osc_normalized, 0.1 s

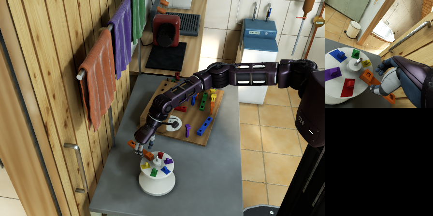R 665 -178 136, 3 -3 -100, 86 52 1, 34, tips 12 17 104, 20 64 105, 5 62 105, -9 34 55, -18 33 50. Base. Camera 819 679 1093, -19 -74 -65, -97 23 2

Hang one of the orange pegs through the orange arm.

[-0.002, 0.002, 0.009, 0.000, 0.000, 0.000, 0.18, 0.000, 0.000, 0.000, 0.000, 0.000, 0.000, 0.000, 0.000, 0.000, 0.000, 0.000, 0.000, 0.003, -0.007, 0.003, 0.000, 0.000, 0.000]
